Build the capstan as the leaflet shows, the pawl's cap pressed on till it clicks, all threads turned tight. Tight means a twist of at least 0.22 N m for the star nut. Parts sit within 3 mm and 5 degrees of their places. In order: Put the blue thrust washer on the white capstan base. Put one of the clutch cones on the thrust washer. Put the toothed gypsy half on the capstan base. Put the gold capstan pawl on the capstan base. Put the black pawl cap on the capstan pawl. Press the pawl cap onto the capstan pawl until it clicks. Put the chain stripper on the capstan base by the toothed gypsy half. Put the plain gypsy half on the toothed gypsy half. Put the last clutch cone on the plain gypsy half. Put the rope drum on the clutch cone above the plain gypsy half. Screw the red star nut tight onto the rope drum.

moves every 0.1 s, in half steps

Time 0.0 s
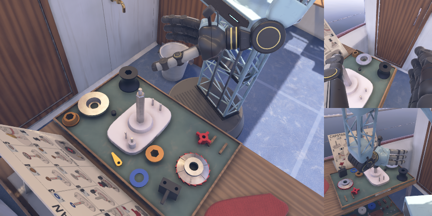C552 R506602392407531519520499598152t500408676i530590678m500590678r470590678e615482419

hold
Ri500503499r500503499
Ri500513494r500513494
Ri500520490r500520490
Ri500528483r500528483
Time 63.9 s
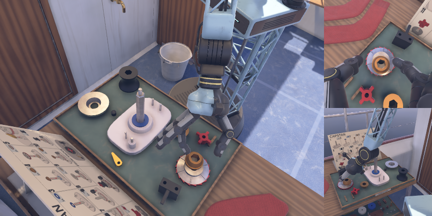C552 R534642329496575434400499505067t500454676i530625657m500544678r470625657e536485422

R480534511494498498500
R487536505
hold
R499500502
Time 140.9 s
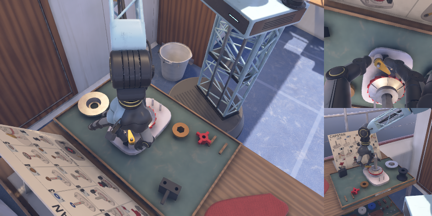C552 R483652339496600494414500551027t500474676i530624658m500524678r470623659e480525443

R502518501
R500512500
R500508500m500501501
R498508496
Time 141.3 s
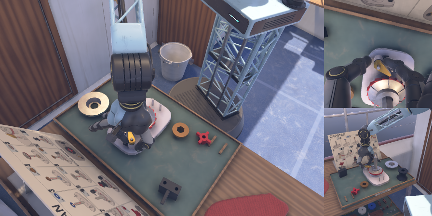C552 R482654339496600494414500551025t500474676i530624658m500522676r470623659e480526442

R495508494
R496508492m500504502
R496508492m500505503
R496508492m500506504
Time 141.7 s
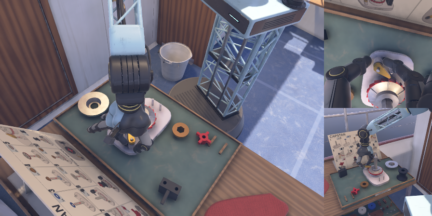C552 R481654337496600494414499551024t500474676i530624658m500521676r470623659e480527441

R496508492m500507504
R499504494
R500500500m500508503
R507496512m500508503
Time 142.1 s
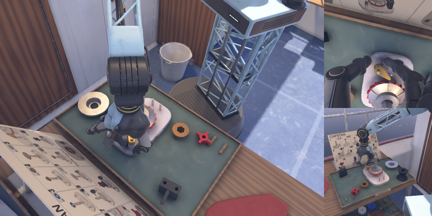C552 R481654336496600494414499550027t500474676i530624658m500524679r470623659e480528441

R511492520m500508502
R510492514
Rm500500499
R500500500m500496498
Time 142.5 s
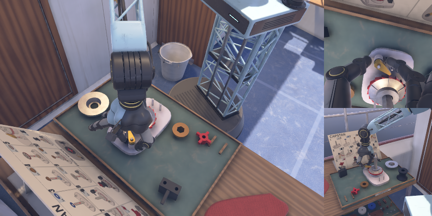C552 R483653339496600494414500551032t500474676i530624658m500529679r470623659e480526443

Rm500495498
R501498503t500498500m500499499
R501496503500492500500t500494500m500504500
R502494504500484500500t500494500m500505500
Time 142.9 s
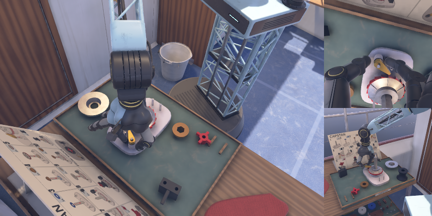C552 R483652339497600494412500547034t500471676i530624658m500528678r470623659e479526443

R504496505500476500500
R505498506500474500500
R507498505500476500500
R505498503500480500500
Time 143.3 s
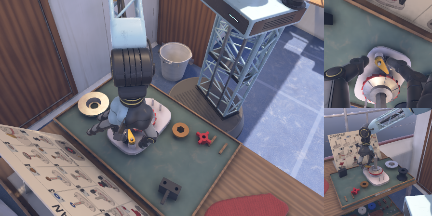C552 R484652340498600493405500532039t500468676i530624658m500530678r470623659e478527445

R503500502500488500500
hold
hold
hold
R501506503
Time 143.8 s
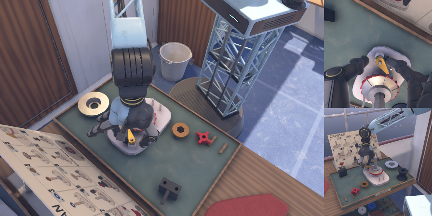C552 R484652340498600493404500528040t500467676i530624658m500530678r470623659e478527446

R503510507
R503512507
R501508503
R500506500
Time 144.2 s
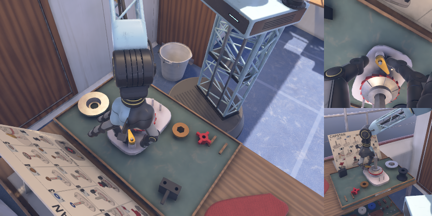C552 R484653341498600493404500528039t500467676i530624658m500530678r470623659e477528446

R498506499
R498506496m500501501
R496506495
R496506492m500502501
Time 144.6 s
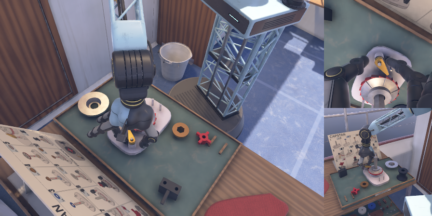C552 R484653340497600494404499529038t500467676i530624658m500529677r470623659e477528445

R497508493
R497508493m500503502
R496508495
Rm500504502
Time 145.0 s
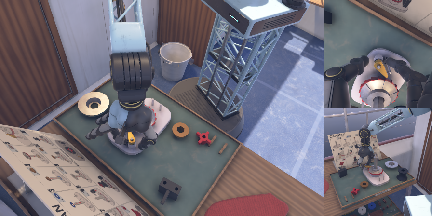C552 R483654339497600493404499528038t500467676i530624658m500528677r470623659e477529444

hold
Rm500505502
Rm500506502
hold
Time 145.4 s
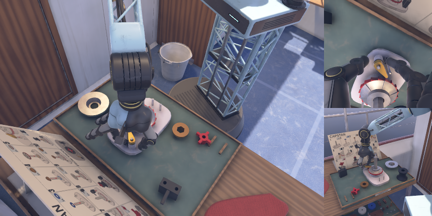C552 R483654339497600493404499528038t500467676i530624658m500529677r470623659e477529444

R500502500
R499498502m500506502
R499492502m500506502
R501490503
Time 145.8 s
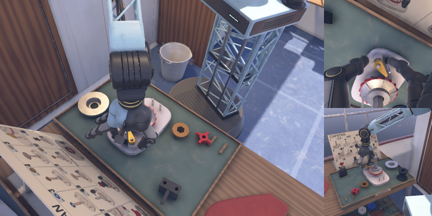C552 R483652339498600493404500528043t500467676i530624658m500534679r470623659e477529445

R506494509m500502501
R509498516m500497499
R505504513
R503508507m500496499
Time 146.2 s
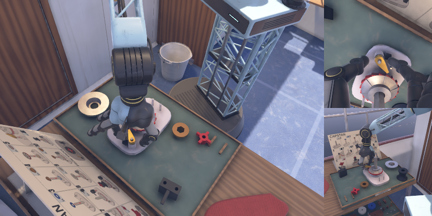C552 R484653341498600493404500529041t500467676i530624658m500532679r470623659e477527446

R500508500m500498499
hold
R498502496
R496502492
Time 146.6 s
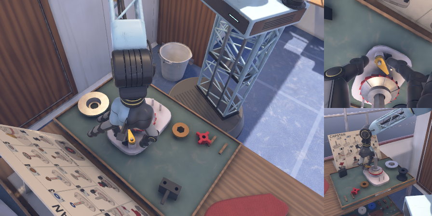C552 R484653341498600493404500529040t500467676i530624658m500530678r470623659e477528446

R494502491
R494502491
R496502492
R494504491
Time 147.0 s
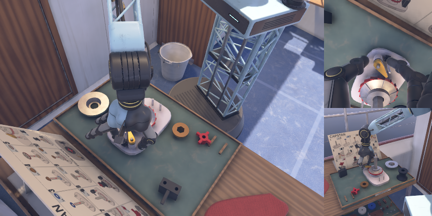C552 R483653339498600494404500529039t500467676i530624658m500530678r470623659e477529445

R494504491
R496504492m500501501
R498502496
R499498497
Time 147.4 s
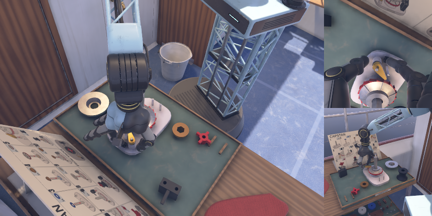C552 R482653338498600494404499528039t500467676i530624658m500530678r470623659e477530444

R500494500m500502501
R500490500m500502501
Rm500501500
Rm500499500
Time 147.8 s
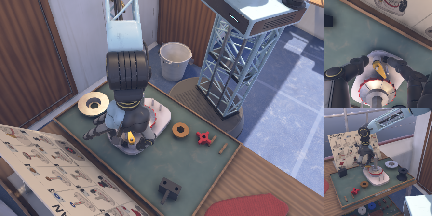C552 R482652338498600493404500529041t500467676i530624658m500531678r470623659e477529444

hold
hold
hold
hold
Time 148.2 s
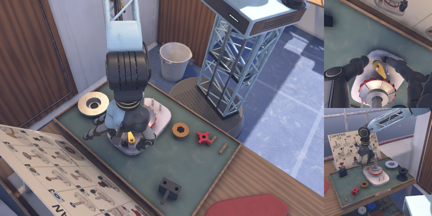C552 R482652338498600493404500529039t500467676i530624658m500530678r470623659e477529444

R513498509
R522498517
R519502515
R507510507
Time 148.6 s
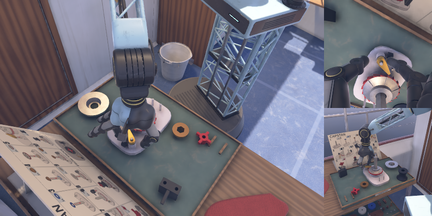C552 R485652340498600493404500529039t500467676i530624658m500530678r470623659e478528445

hold
R500506500
R497500498
R495502494
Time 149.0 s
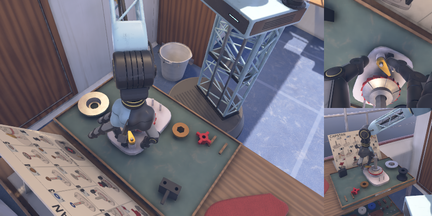C552 R484653340498600493404500529039t500467676i530624658m500530678r470623659e477528445

R493500493
R493500493m500501500
R494500491
R494500491
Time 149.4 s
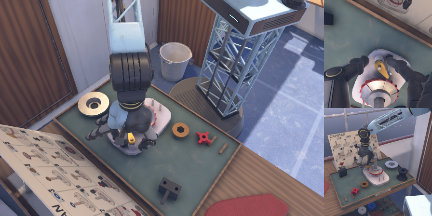C552 R483653338498600494404500529039t500467676i530624658m500530678r470623659e477529444

R496498495m500501500
R498494499
R500488500
R502486501
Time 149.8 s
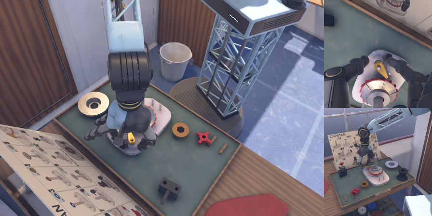C552 R483652337498600493404500529040t500467676i530624658m500531678r470623659e477529444

R499484502500510500500
R496486502502522501500
R491488503502530504500
R488492504502532504500
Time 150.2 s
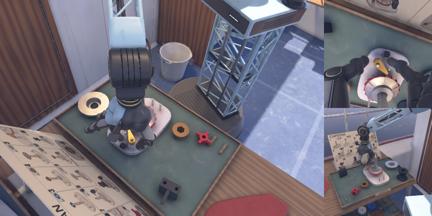C552 R481649338495600495410498543040t500467676i530624658m500531678r470623659e479526444

R486496503503532502500
R486498503503532502500e517486482
R486500503505532503500
R488498504505532503500
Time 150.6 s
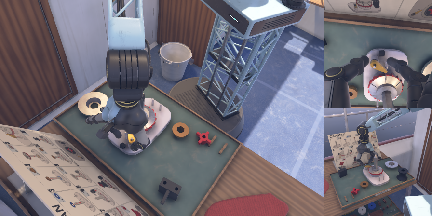C552 R479649338493600499422495563040t500467676i530624658m500531678r470623659e482523441

R484500506503532502500
R482502505503530502500
R489500502502518501500
hold
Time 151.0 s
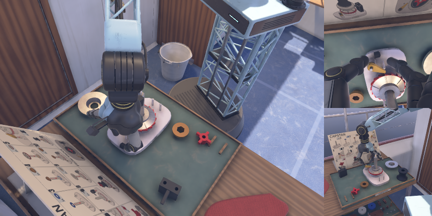C552 R476649339492600501434493575040t500467676i530624658m500531678r470623659e484523438

hold
hold
R498508499500502500500t500502500m500498500r500502498
R494516498500504500500t500505500m500495500
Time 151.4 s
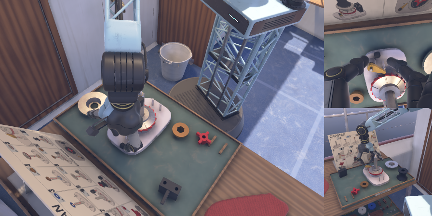C552 R476650339492600502435493575038t500468676i530624658m500530678r470623659e484523438

R496524499m500495500
R498524499t500502500m500499500
R500522500t500505499i500499501m500492498r500501499
R499520502t500501500i500501499m500498500r500503497
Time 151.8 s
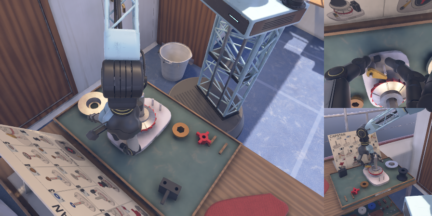C552 R475655339492600502435493576028t500473676i530624658m500524677r470621660e483526437

R499518502t500503499i500500499m500496499r500503498
R500516500t500508498i500495504m500490497r500499500
R500512500t500501500i500501499m500501500r500503497
R500508500t500499501m500503501
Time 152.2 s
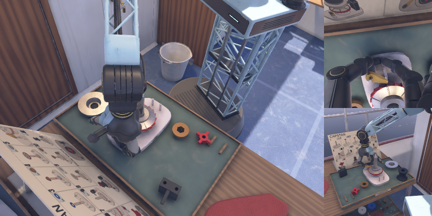C552 R475657339492600502435493576019t500477674i530623658m500520676r470623658e483528436

Rm500506502
Rt500496502r500501499
Rt500495502
hold
Rt500498501m500499500
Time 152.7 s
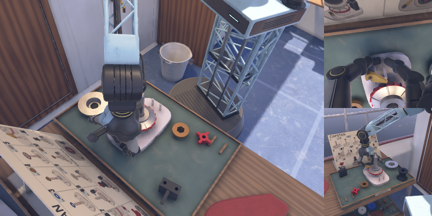C552 R475657339492600501435494576024t500476675i530624657m500524678r470625657e482528436

R502504501497500498500t500503501m500496500
R502502501493500495500
Rt500503501m500496500
Rt500504500m500496500
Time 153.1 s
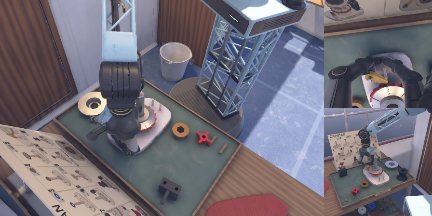C552 R475657339494600498435497576018t500479676i530624657m500520678r470625657e481528439

Rt500505500m500496500
Rt500505500m500496500
Rt500501500i500500501m500497499r500499501
Rt500503498i500496504m500493497r500496504
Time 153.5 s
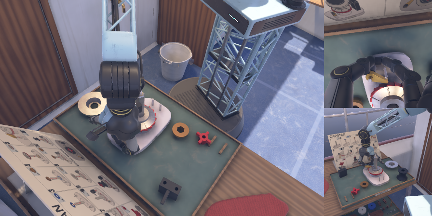C552 R475657339494600498435498576014t500481676i530625657m500519678r470625657e481528439

Rt500506497i500493506m500488495r500493506
R500500500i500493506r500493506
R500498500t500507497i500492506r500492506
R500494500i500492506r500492506
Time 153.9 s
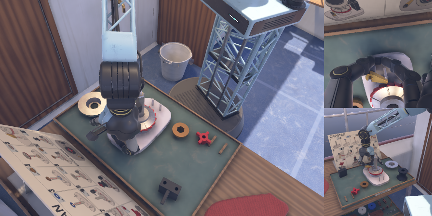C552 R475657339494600498435497576012t500482675i530617663m500517677r470617663e481528439

R502490501t500507498i500492506r500492506
R502484501i500492505r500492505
R500480500i500492505r500492505
R498474499i500492505r500493504
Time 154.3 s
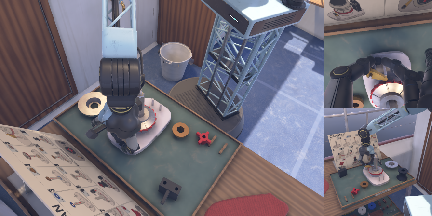C552 R475655339494600498435497576012t500482675i530607670m500517677r470607670e481526439

R497468498i500492505r500492504
R498466499
R497476501i500497501r500494503
Rr500494502
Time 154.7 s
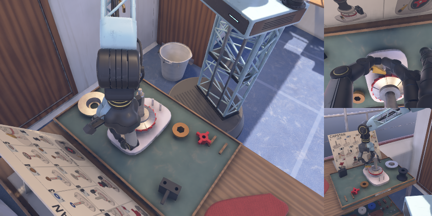C552 R475648339494600498435497576012t500482676i530599675m500517677r470599674e482523441

R500500500i500499500
Ri500497501
hold
Ri500496502
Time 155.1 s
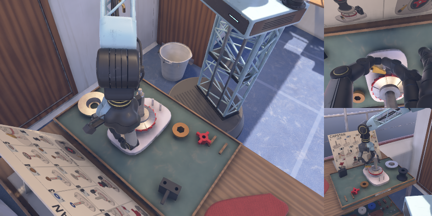C552 R475649339494600498435497576012t500482676i530597675m500517677r470594676e482523441

R503484499
R509454497
R532436485
R565442472
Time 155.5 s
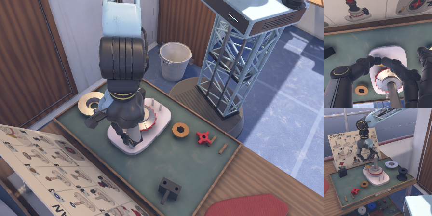C552 R479639337494600498435497576012t500482676i530594677m500517677r470594676e484519442

R592464459
R603484452501502498500
R603502452501510498500
R602518454501524498500e548498434
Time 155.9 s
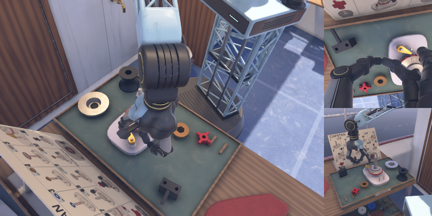C552 R500637328494600499439497579012t500482676i530594677m500517677r470594676e491516433

R598530456500534500500
R589538459500538500500
R580548465500538500500
R574558466500540500500
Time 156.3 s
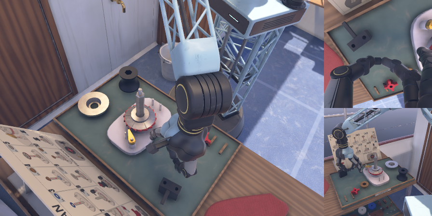C552 R517646320494600501462497593012t500482676i530594677m500517677r470594676e502518419

R570558468500534500500
R561554474500526500500
R537538484498516499500
R517518492
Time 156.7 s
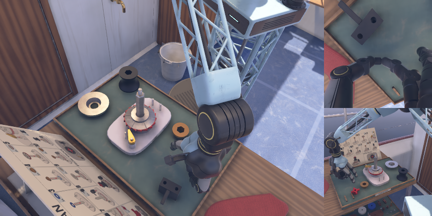C552 R528656315494600502479497598012t500482676i530594677m500517677r470594676e508524408

R503504499
hold
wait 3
R499498502
hold
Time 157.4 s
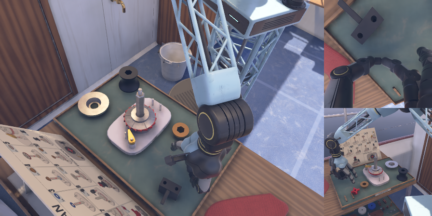C552 R528656315495600501478498598012t500482676i530594677m500517677r470594676e508524408

hold
hold
R494512501
R489522505
R492528504
